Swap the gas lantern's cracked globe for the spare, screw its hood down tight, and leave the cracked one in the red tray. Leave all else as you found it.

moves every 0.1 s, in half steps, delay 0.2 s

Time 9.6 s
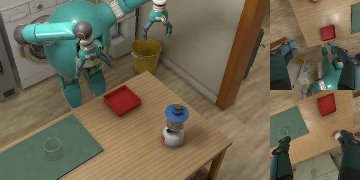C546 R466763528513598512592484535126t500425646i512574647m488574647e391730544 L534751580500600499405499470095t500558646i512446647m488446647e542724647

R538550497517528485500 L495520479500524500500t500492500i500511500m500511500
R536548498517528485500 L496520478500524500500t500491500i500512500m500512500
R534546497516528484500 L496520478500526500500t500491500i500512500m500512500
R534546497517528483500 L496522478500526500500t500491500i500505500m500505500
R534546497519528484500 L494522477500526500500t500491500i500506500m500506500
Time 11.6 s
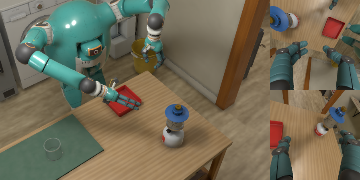C546 R505810526580559515547455424126t500425646i512574647m488574647e392747534 L530774556500600500419500559040t500529645i512473646m488473646e538737627

R534546499517528485500 L494522477500526500500
R534546499517528485500 L496522478500524500500
R536546501516528484500e506606485 L496522478500524500500
R538548502516528484500e507624490 L498520479500524500500
R539550500517528485500e510634500 L496520481500526500500
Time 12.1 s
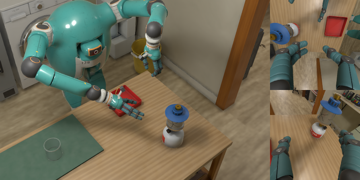C546 R515824526589545499516466408126t500425646i512574647m488574647e396765529 L528780549500600500437500578040t500529645i512473646m488473646e535741621

R542552500519528484500e515642513 L497516483500526500500
R542552500516528484500e519644528 L496514485500524500500
R542554500516530484500e528648544 L497512486498524499500
R543556501517530485500e534644560 L497512486500526500500
R546558500517528485500e541638577 L498510489500526500500
